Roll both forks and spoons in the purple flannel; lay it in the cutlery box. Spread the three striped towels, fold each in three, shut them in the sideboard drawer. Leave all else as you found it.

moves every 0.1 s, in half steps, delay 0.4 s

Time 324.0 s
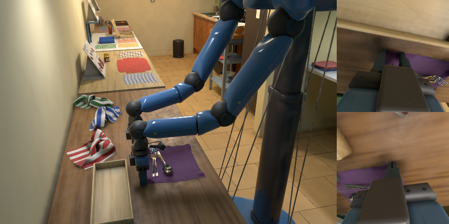C525 R461687531500600500481500598002e530612568 L471687481500600500480500598040e549614484

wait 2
L500504500500500500496
L500504500500500500496
L500504500500500500496
L501504498500500500496
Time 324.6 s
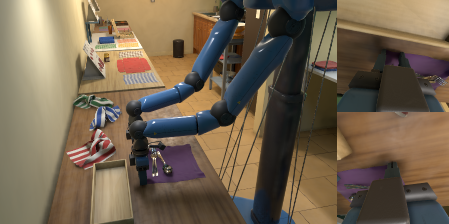C525 R461687531500600500481500598002e530612568 L471687481500600500480500598036e549614484

L501504498500500500496
L501504498500500500496
L500504500500500500496
L500504500500500500496
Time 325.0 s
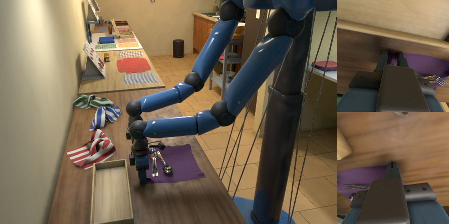C525 R461687531500600500481500598002e530612568 L470687481500600500480500598029e549614484

L500504500500500500496
L500504500500500500496
L502504501500500500496
L502504501500500500496
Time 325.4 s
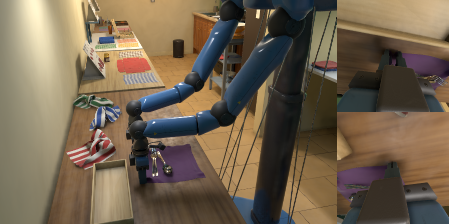C525 R461687531500600500481500598002e530612568 L470687481500600500481500598021e549614484

L501504498500500497496
L501504498500500497496
L501504498500500500497
hold
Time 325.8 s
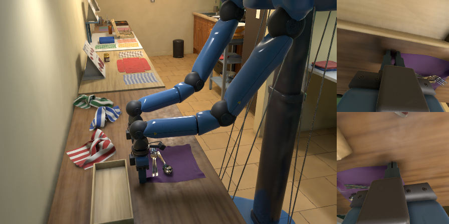C525 R461687531500600500481500598002e530612568 L470687481499600500481500598014e549614484

L502504497500500500497
R502504504503500500500
R501504506
hold
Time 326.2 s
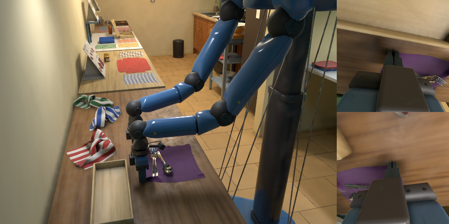C525 R461687531500600499481501598002e530612568 L470687481500600500481500598007e549614484

hold
L501504496
L501504498
hold
L501504498
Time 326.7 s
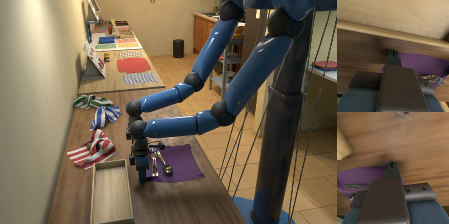C525 R461687531500600500481500598002e530612568 L470687482500600501481499598002e549614484

hold
L500504500
hold
L502504501
hold
L502504501
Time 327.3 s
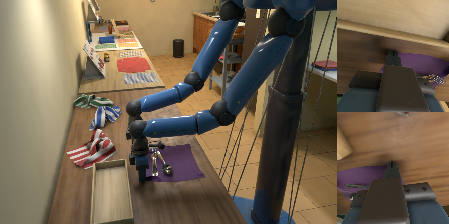C525 R461687531500600500481500598002e530612568 L470687482500600501481499598002e549614484

hold
hold
hold
hold
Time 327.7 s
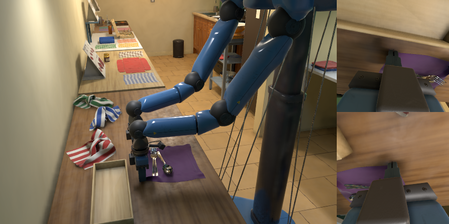C525 R461687531500600500481500598002e530612568 L470687482500600500480500598002e549614485

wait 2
R500500503500500503500 L500502500499500502500
R500496503499500504500 L502498501498500506500
R502490501498500509500 L503490500497500510500
R503482500498500516500 L504482498498500513500
R506478499498500519500 L507478500497500518500
R507478500496500519500 L510480503494500521500
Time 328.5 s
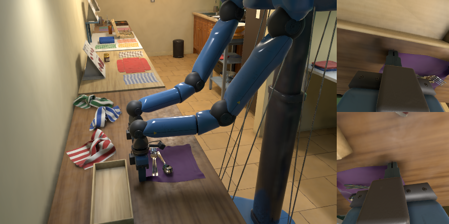C525 R461687531498600500481500598002e531613569 L470687483498600500480500598002e550615485

R510480503494500521500 L512482501494500521500
R512482504496500522500 L513482502494500521500
R513482502496500522500 L515484504496500522500
R515482504497500520500 L516484502496500522500
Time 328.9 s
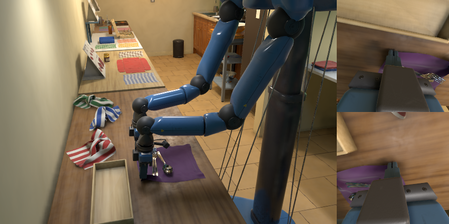C525 R461683531487599498481500598002e537617571 L471683483487599498480500598002e557618485

R518482503497500520500 L518486503496500519500
R518482503496500522500 L519486504496500519500
R519486504494500521500 L519488504496500522500
R521488506494500521500 L519488504496500522500
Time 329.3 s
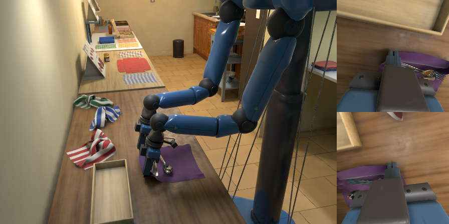C525 R464679531471595494481500598002e548622576 L474679483471595494480500598002e570623486

R521490506496500522500 L522488504494500521500
R522492504497500520500 L522490504494500521500
R522492504496500519500 L524492505497500520500
R524494505496500519500 L525492504497500520500
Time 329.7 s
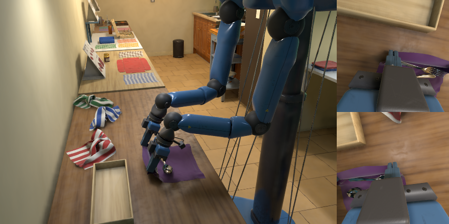C525 R469675532454588491481500598002e562625584 L479676484454588491480500598002e586626487

R524496505497500520500 L522494504496500519500
R524498505497500520500 L524498505496500519500
R522502504496500519500 L524500505494500521500
R522504504496500519500 L524500505496500519500
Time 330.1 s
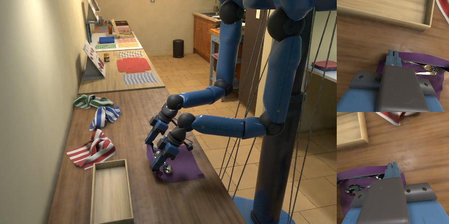C525 R473673533442581489481500598002e569626588 L484674485442581489480499598002e596627486

R522506504496500519500 L524500505496500519500
R521506506496500519500 L524502505497500518500
R519508504498500516500 L524506505498500516500
R519510504498500513500 L523506502496500515500
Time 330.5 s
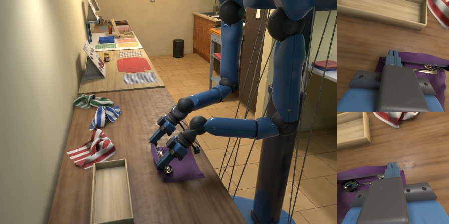C525 R478673534431571487481500598002e577626595 L489674486431571486480500598002e607626485

R516508505496500512500 L520506503496500512500
R515508504497500510500 L518508503497500510500
R509506502500500507500 L513506502500500507500
R504504501499500504500 L507502500499500504500
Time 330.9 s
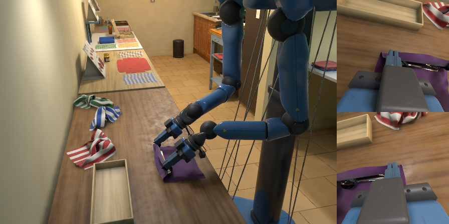C525 R483675535422561485481500598002e582626601 L494674487422561485480500598002e616624483

L503502500
hold
hold
hold
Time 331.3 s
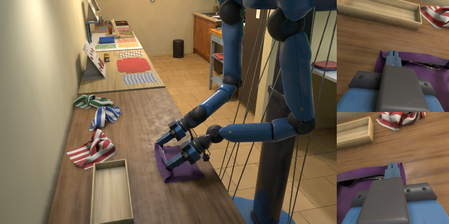C525 R486676535418555484481500598002e583625604 L497675488418555484481500598002e621623481

hold
hold
R500500500500500500528 L500498500500500500528
hold
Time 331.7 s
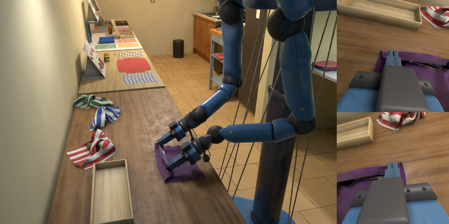C525 R486677535418554484481500598002e584625604 L498676488418554484481500598002e621623480

hold
hold
hold
hold
hold
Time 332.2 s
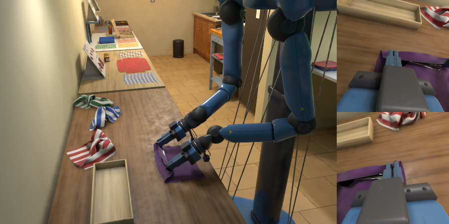C525 R486677535418554484481500598023e584625604 L497676488418554484481500598002e621623480

hold
hold
R509500502 L509502502
R516502505501500498500 L518502503501500498500
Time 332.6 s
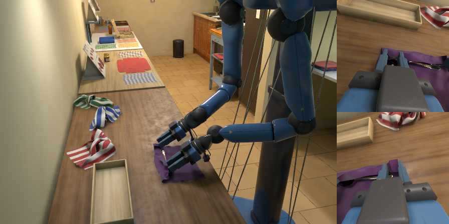C525 R486677535418554484481500598030e584625604 L498676488418554484481500598030e621623480

R530502507501500496500 L528502506501500496500
R540498507502500491500 L537500508502500491500
R544490511504500481500 L544492505504500481500
R547482510507500470500 L545486504507500470500
R547480508506500465500 L544484505506500465500
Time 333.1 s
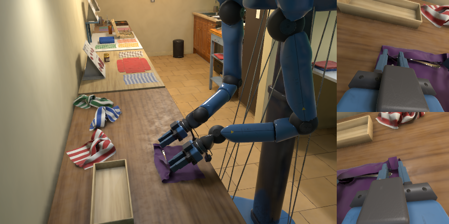C525 R488677536418555484481500598030e584625606 L500676488418555484481500598030e623622480

R547484508508500463500 L542486507506500465500
R544490508508500463500 L541492506508500463500
R544494508506500465500 L542496504508500463500
R544498511506500465500 L542498504506500465500
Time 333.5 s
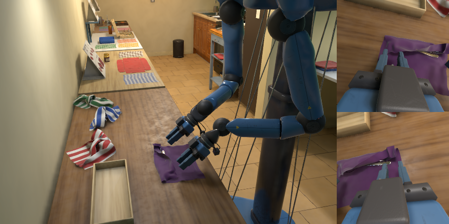C525 R500674538431571487481500598030e587624611 L511674489432572486480500598030e628620478

R544500511508500463500 L541498506508500466500
R541500508507500468500 L538498506507500468500
R535498506506500472500 L532500504506500472500
R524500505506500479500 L522500501504500481500
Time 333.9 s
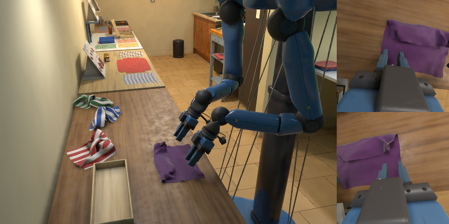C525 R510672540453588491481500598030e587624609 L521673491453588491481500598030e627621480

R512500504504500488500 L512500501502498487500
R506500502 L504500501
hold
hold
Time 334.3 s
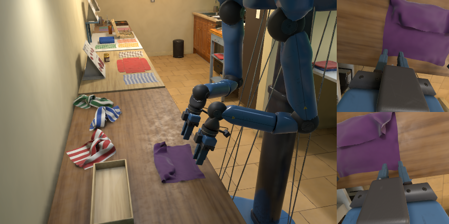C525 R518672542471595494481500598030e585625607 L527672491470595495481500598030e624622481

R506510499500500493510 L506510499502500494510
R511524498502500487500 L510524497502500487500
R516538499503500480500 L515538494504500478500
R520546500505500474500 L518544493506500472500
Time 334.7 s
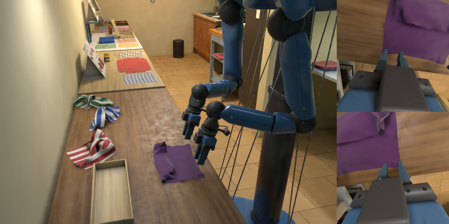C525 R519672542474597496481499598030e585625606 L528672492474597495480500598030e622622482

R519542502506500472500 L515540496505500474500
R512534501505500476500 L510534500504500478500
R507526500 L506528499
R503520500 L503522500501500496500
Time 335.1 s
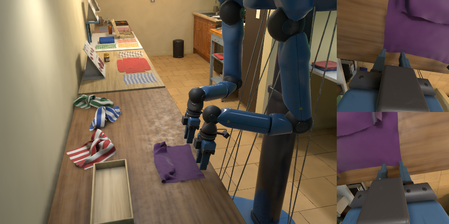C525 R522679542486599497481500598040e584625603 L531679491487599498480500598040e619623483

R502514501500500500500 L502514501
R500506500 L500506500
L500504500
R500504500
